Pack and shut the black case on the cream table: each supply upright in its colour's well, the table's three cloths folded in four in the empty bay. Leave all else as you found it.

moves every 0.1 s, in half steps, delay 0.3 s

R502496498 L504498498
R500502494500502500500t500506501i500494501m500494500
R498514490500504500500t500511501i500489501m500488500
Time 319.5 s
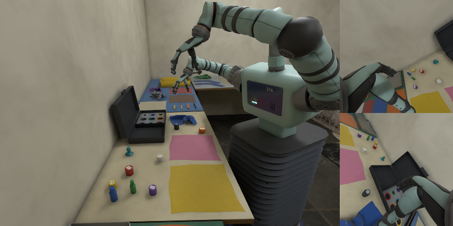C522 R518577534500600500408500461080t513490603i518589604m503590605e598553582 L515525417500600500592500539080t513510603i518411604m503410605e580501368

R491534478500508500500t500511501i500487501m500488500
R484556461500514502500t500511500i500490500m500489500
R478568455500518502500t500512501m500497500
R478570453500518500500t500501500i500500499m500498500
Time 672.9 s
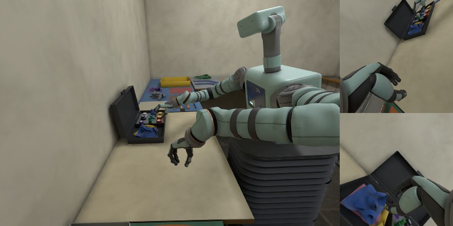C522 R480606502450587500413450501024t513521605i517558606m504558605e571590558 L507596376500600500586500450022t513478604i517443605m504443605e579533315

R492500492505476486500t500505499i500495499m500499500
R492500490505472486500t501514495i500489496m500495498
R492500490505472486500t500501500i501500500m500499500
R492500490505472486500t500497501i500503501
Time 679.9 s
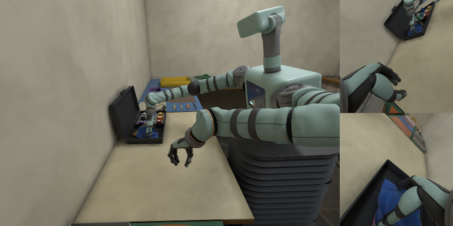C522 R469629494505598518474518405080t513490603i518588604m504586606e539573533 L507596376500600500586500450022t513478604i517443605m504443605e579533315

R506498508m500501500
R504498506m500501500
R504498506498500500500m500501500
hold
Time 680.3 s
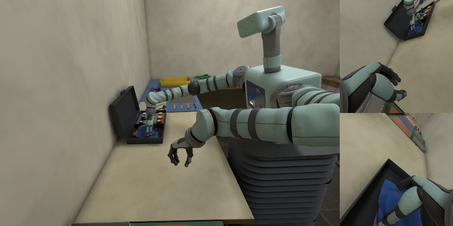C522 R469629496505598518474519405080t513490603i518589604m503587606e539573534 L507596376500600500586500450022t513478604i517443605m504443605e579533315

hold
hold
R502488500500502500500e496488500
R504474500498502500500
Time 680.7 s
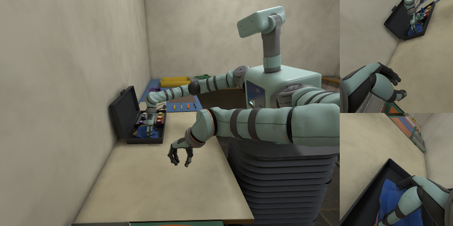C522 R469629497505598517474518405080t513490603i518589604m503590605e540573535 L507596376500600500586500450022t513478604i517443605m504443605e579533315

R504456502496504502500
R504442504494510504500
R508446506492516506500m500501500
R512458510490522508500
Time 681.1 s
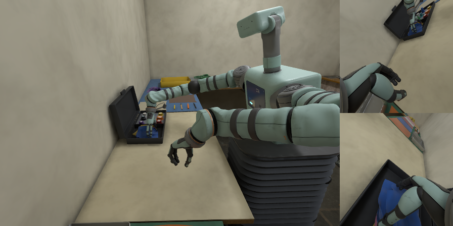C522 R469628497505598517473518405080t513490603i518589604m503589606e540571536 L507596376500600500586500450022t513478604i517443605m504443605e579533315

R515470517490528510500
R517478519490528510500
R517480519490528510500
R517480519490528512500
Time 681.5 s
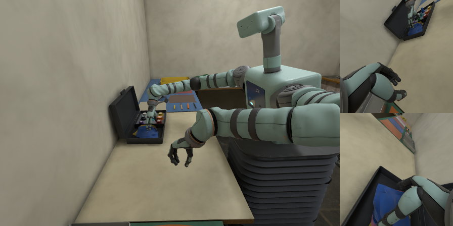C522 R471617498502599511461511408080t513490603i518589604m503590606e543567544 L507596376500600500586500450022t513478604i517443605m504443605e579533315

R519482517490528512500
R519482517488528510500
R517480517488528510500
R517480517490530512500
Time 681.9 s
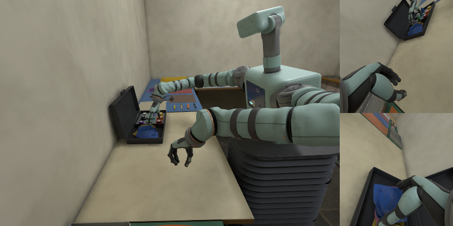C522 R474612502495600503442500419080t513490603i518589604m503590606e552566555 L507596376500600500586500450022t513478604i517443605m504443605e579533315

R517482517490530512500
R519482517490528512500
R519482517490528512500
R517482515490528510500
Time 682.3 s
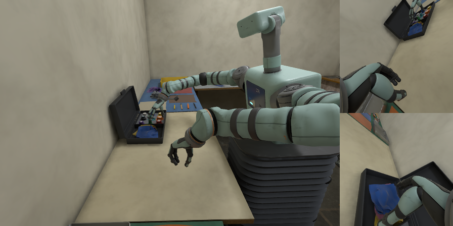C522 R477609505488599497428490432080t513490603i518589604m503590606e560563563 L507596376500600500586500450022t513478604i517443605m504443605e579533315

R517482515490528510500
R517482515490528512500
R515482515490526510500
R514484513492522508500
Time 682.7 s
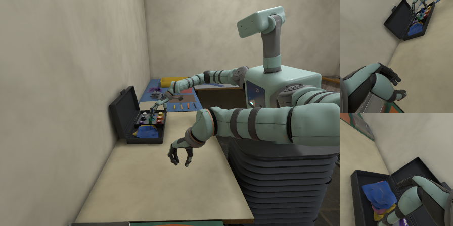C522 R480606508479597494416478450080t513490603i518589604m503590606e568562568 L507596376500600500586500450022t513478604i517443605m504443605e579533315

R510488508496516506500
R506492504498510504500
R504496502
hold
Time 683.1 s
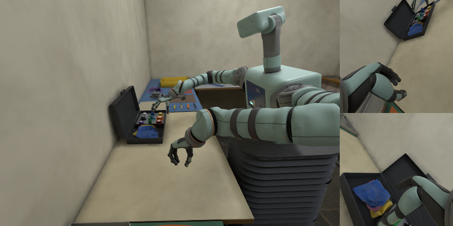C522 R483602512469595491409468472080t513490603i518589604m503590606e574563571 L507596376500600500586500450022t513478604i517443605m504443605e579533315

hold
hold
hold
hold
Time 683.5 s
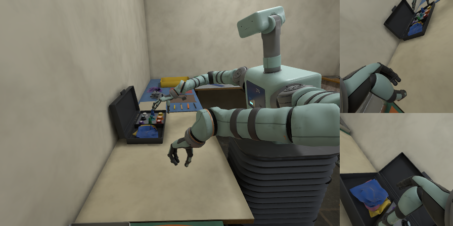C522 R484601512467594492409466476080t513490603i518589604m503590606e575564571 L507596376500600500586500450022t513478604i517443605m504443605e579533315

R502498498
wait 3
R496490502t500510501i500495501m500494500
R488484504500502502500t500515501i500489501m500489500
R478472509500506502500t500515501i500488501m500489500
R469462513500508504500t500512500i500492499m500489500
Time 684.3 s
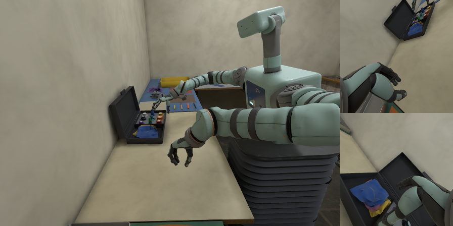C522 R484601512467594492409466476080t513490603i518589604m503590606e575564571 L507596376500600500586500450022t513478604i517443605m504443605e579533315

R465458515500508506500t500512500i500492499m500489500
R463458517500508504500t500506500i500491500m500488500
R463458517500508504500t500506500i500489500m500489500
R463458515500508506500i500495500m500495500
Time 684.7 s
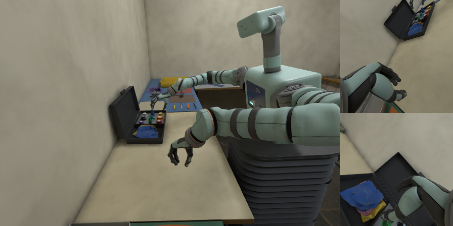C522 R479596514465594493409465480058t513506605i518575606m503578606e572563570 L507596376500600500586500450022t513478604i517443605m504443605e579533315

R463456515498508506500t500503500i500495500m500496500
R465456517498508504500t500503499i500496499m500498499
R465458517500508504500t501514497i500489498m500493498
R463458515500508506500t500501500i501500500m500499500
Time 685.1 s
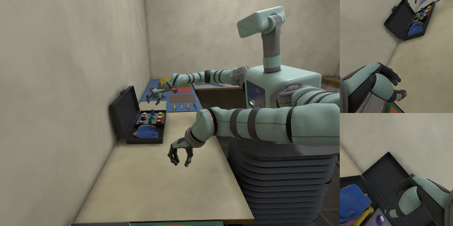C522 R470588518462592495409462485038t513514605i518565606m503565606e567561568 L507596376500600500586500450022t513478604i517443605m504443605e579533315

R463458515500508506500t500497501i500503501
R463458515500508504500i500505501
R461462514500508504500
R457466514500508506500
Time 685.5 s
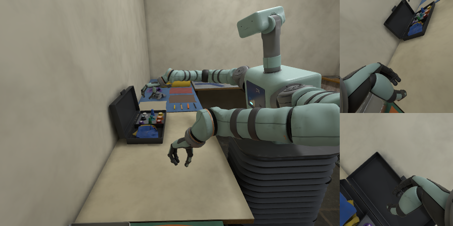C522 R461579521459591496409459491024t513522603i518558604m503560605e562559565 L507596376500600500586500450022t513478604i517443605m504443605e579533315

R453474514502508506500e463492470
R451480512500506504500
R450480510500506504500
R448482510500506504500
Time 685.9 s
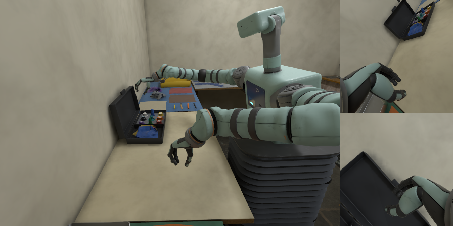C522 R452571525456590498410456497033t513516605i518563605m503562605e556558561 L507596376500600500586500450022t513478604i517443605m504443605e579533315

R447484512502506504500
R450486510502506504500
R456494506
R462504504500502502500
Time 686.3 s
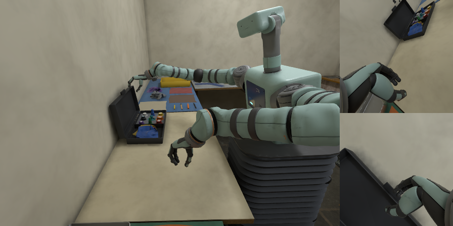C522 R440567527455589500411455501034t513516605i518563605m503562605e548556553 L507596376500600500586500450022t513478604i517443605m504443605e579533315

R474506503
R486502501
R496500500
hold
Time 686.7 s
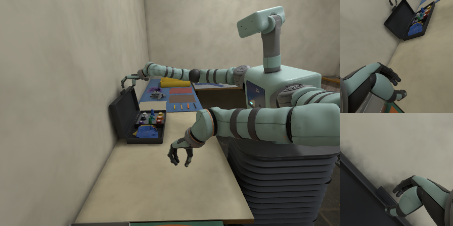C522 R429567529454589501412454503034t513516605i518563605m503562605e541555544 L507596376500600500586500450022t513478604i517443605m504443605e579533315

R502496500
hold
hold
hold
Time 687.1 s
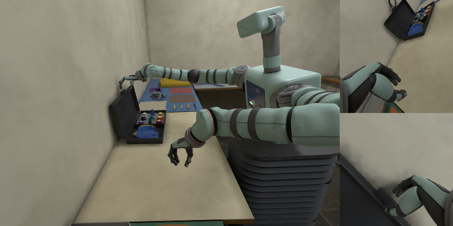C522 R427568529453588502412453503034t513516605i518563605m503562605e539555541 L507596376500600500586500450022t513478604i517443605m504443605e579533315

R504498500
R504502500
R502506500
R502508500
R502508502
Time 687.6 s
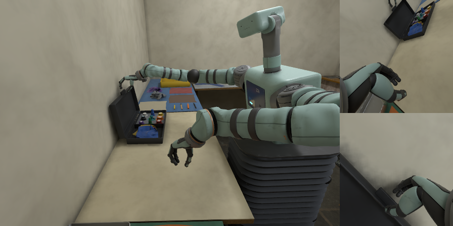C522 R427568529453588502412453503034t513516605i518563605m503562605e539555541 L507596376500600500586500450022t513478604i517443605m504443605e579533315

R502508502
R504508500
R504508500
R504508500
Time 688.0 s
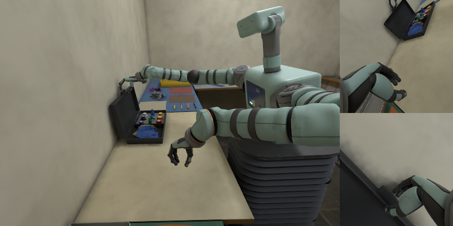C522 R426570529453588502412453503034t513516605i518563605m503562605e539556541 L507596376500600500586500450022t513478604i517443605m504443605e579533315

R504508500
R504506500
R504504500
R504502500i500499500
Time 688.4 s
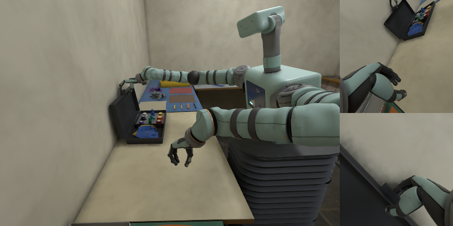C522 R426573529453588502412453503034t513516605i518563606m503563606e539557541 L507596376500600500586500450022t513478604i517443605m504443605e579533315

hold
hold
hold
hold
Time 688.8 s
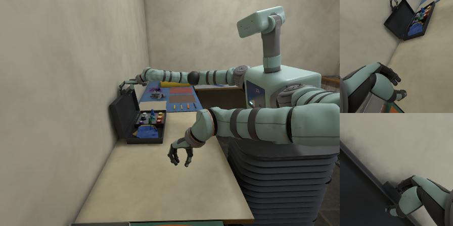C522 R426574529453588502412453503034t513516605i518563606m503563606e540558541 L507596376500600500586500450022t513478604i517443605m504443605e579533315

Ri500498500
hold
hold
R506496500i500498499
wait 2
R506496500
R510494500
R518492501
R522492499500500498500
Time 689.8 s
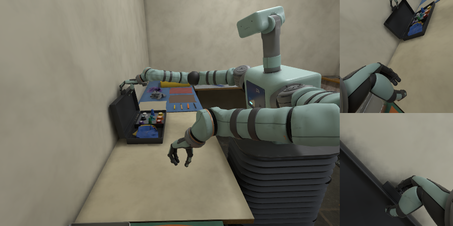C522 R427574529453588502412453503034t513516605i518562605m503563606e540558542 L507596376500600500586500450022t513478604i517443605m504443605e579533315

R524492499i500500501
R524492499500500498500
R524492499
R524492499500500498500
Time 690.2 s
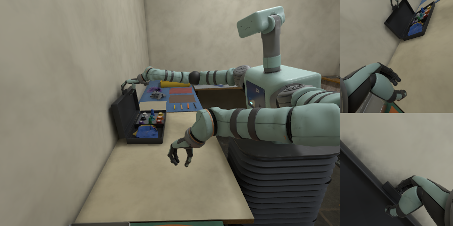C522 R430573529454589502411454503034t513516605i518562605m503563606e542558544 L507596376500600500586500450022t513478604i517443605m504443605e579533315

R522494499
R518496501498500498500i499499499
R514496501
R510494498500500498500
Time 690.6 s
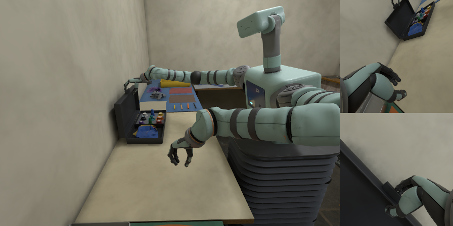C522 R434572529455589502411455503034t513516605i518563606m503563606e544558548 L507596376500600500586500450022t513478604i517443605m504443605e579533315

hold
hold
Ri501500500
hold
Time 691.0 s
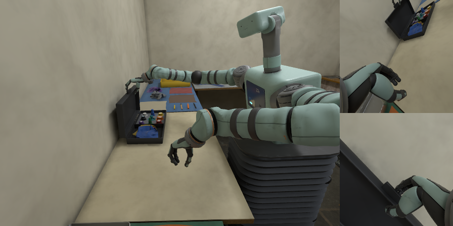C522 R436572529456590502410456503034t513516605i517562605m503563606e546558550 L507596376500600500586500450022t513478604i517443605m504443605e579533315

hold
R506496500500500498500
R508496500500500496500
R512494500498500490500
R516492501499500486500
R518492501501500484500
R516492501501500482500
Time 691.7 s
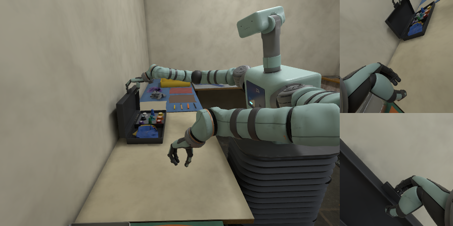C522 R437572529458591502409458503034t513516605i518563605m503563606e546558550 L507596376500600500586500450022t513478604i517443605m504443605e579533315

R516492499499500482500
R514492499499500486500
R510494500500500490500
R508494500500500494500
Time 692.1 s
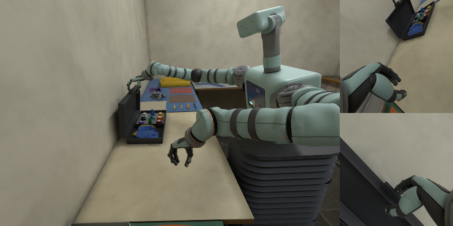C522 R440571529469595501405469503034t513516605i518563605m503563606e545555549 L507596376500600500586500450022t513478604i517443605m504443605e579533315

hold
R504496500
hold
hold
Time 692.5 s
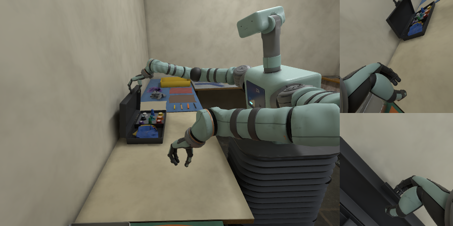C522 R442571528477597501403477504034t513516605i518563605m503563606e544553548 L507596376500600500586500450022t513478604i517443605m504443605e579533315

Rt500506500i500495501m500494500
R502496500i500490501
R500496500t500506500i500495500m500494500
R500496500t500505499i500494499m500494499
R500496500m500498499
R500496500t500509498i499491498m500497499
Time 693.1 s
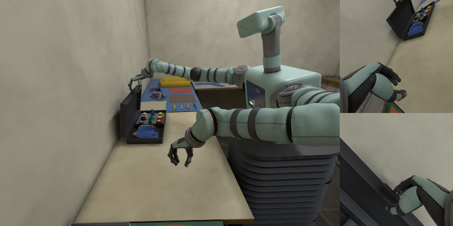C522 R442571528477597501403477504026t513520605i518559606m503559606e544553548 L507596376500600500586500450022t513478604i517443605m504443605e579533315

R500496500t502521492i499483494m501494497
Rt504532483i499476489m501489495
Rt503527486i499481490
Rt502519492i499483493m500495499
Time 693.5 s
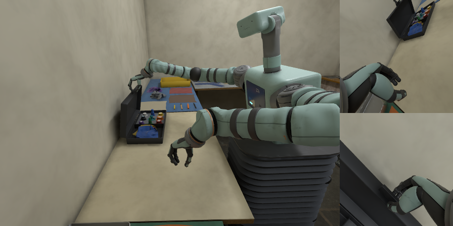C522 R442570529477597501403477504015t513526604i518552605m503554605e543552548 L507596376500600500586500450022t513478604i517443605m504443605e579533315

R504494500500500498500t501513495i500488495m500498500
Rt501509497i498491497m500499501
Rt499506498i496494498m500501501
Rt499502500i498496499m500502501
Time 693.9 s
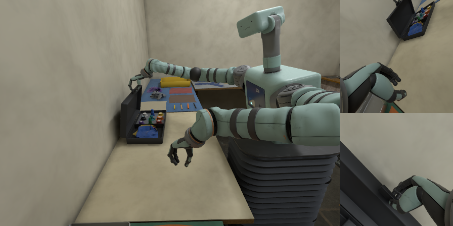C522 R442570529477597501403477504004t514531603i521548604m504549603e543552547 L507596376500600500586500450022t513478604i517443605m504443605e579533315

Rt499500500i499497499
Rt500499500i500498499m500502500
R506498500500500502500t500498500i500500499
R512498500500500504500t500497500i500501500m499502500
R522500499500500508500t500500501i500499500m499500500e521504525
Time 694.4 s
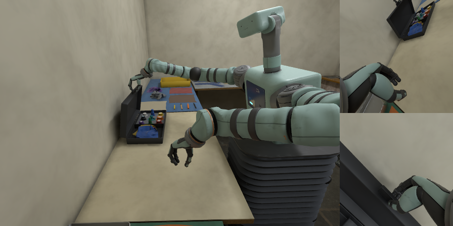C522 R442570528478598501403478504008t513529603i517549605m504551604e543552547 L507596376500600500586500450022t513478604i517443605m504443605e579533315

R534502499501500514500t500504499i500496499m500498500
R542504500501500518500t501510497i500492498m500496499
R544506500499500518500t500498501i500505501m500501501
R528504499i500506501m500502501
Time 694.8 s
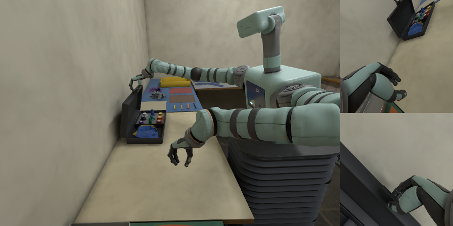C522 R444571528475597501403475504012t513527604i517550605m503553604e546553550 L507596376500600500586500450022t513478604i517443605m504443605e579533315

R510500498500498502500t499496501i500506501
R502498500t500498500i500502500
R502496500500500500500
R502496500t500501500i500499500
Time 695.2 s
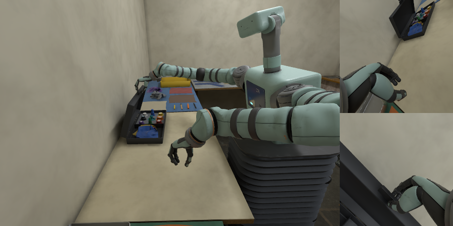C522 R451572528464593502407464504012t513527604i518551605m503552605e554555559 L507596376500600500586500450022t513478604i517443605m504443605e579533315

hold
R506496500
R510498500500500504500
R516502501500500508500
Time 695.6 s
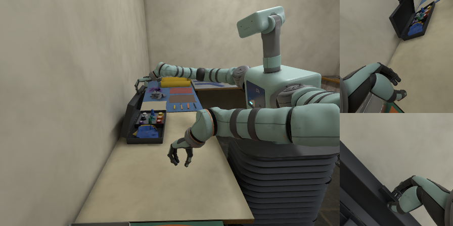C522 R451572528464593501407464503015t513526604i518553605m503552605e554555559 L507596376500600500586500450022t513478604i517443605m504443605e579533315

R528506499500500512500
R538508500501500516500
R542512500501500518500
R542514498499500518500
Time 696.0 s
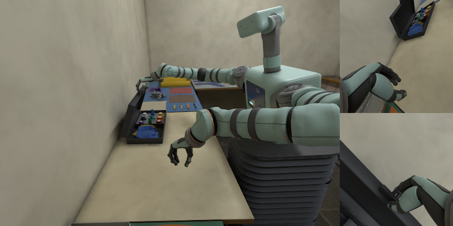C522 R453573528460592501408460503014t513526604i518553606m503553605e556556561 L507596376500600500586500450022t513478604i517443605m504443605e579533315

R538516498499500516500
R536518497501500516500
R536520499501500518500
R538520500501500518500
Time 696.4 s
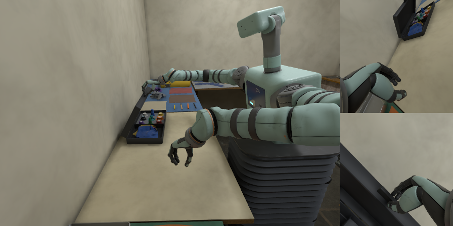C522 R461576528448585502415448503014t513526605i518553606m503553605e565559567 L507596376500600500586500450022t513478604i517443605m504443605e579533315

R536520499501498518500
R534520499499500516500
R530520499499500516500
R524518499501500514500
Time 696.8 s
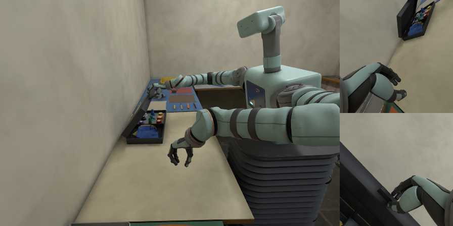C522 R469580528437578503422437503014t513526605i518553606m503553605e573565570 L507596376500600500586500450022t513478604i517443605m504443605e579533315

R516512499502500508500
R510506500500500504500
hold
hold
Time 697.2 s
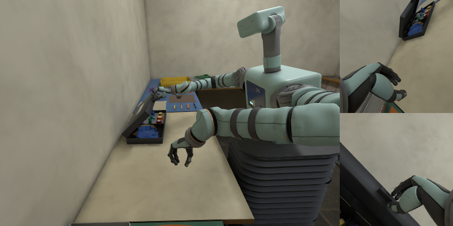C522 R474585527429570503430429502014t513526605i518553606m503553605e581573571 L507596376500600500586500450022t513478604i517443605m504443605e579533315

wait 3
R500496500
hold
hold
R502500498i500501500m500501500
R502502498t500494499i500506500m500507500e496502498
R502502498500500502500t500487499i500512500m500512500e498502498
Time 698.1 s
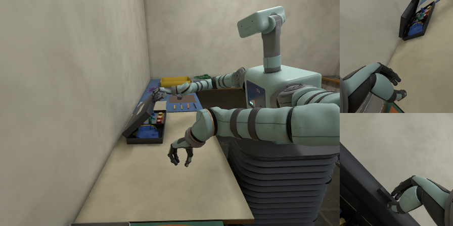C522 R475585527428570503430428502015t513525605i518553606m503553605e582574571 L507596376500600500586500450022t513478604i517443605m504443605e579533315

R504500500t500482499i500514500m500514500
R504500500500500502500t500484499
Rt500489499
R504498500500500502500
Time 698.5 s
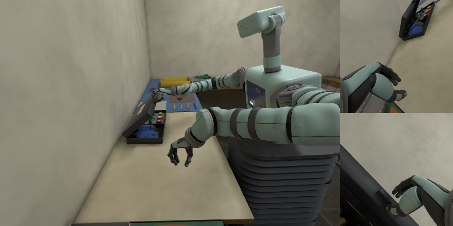C522 R475586527428569503431428502032t512517604i518561606m503561605e582574571 L507596376500600500586500450022t513478604i517443605m504443605e579533315

R504498500t500499500
R504498500t500502500
R504498500500500502500t500504501
R504498500t500505501
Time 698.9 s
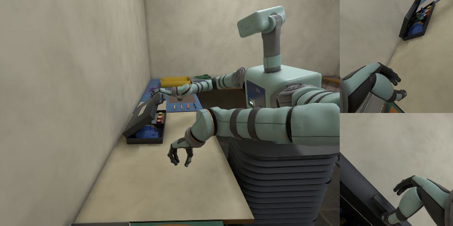C522 R475587527427568502432427502054t513502603i518568606m503568605e582575571 L507596376500600500586500450022t513478604i517443605m504443605e579533315

R504498500502500502500t500506501
R506502498t500507500
R506504498500500502500t500507500
R510510500t500506500
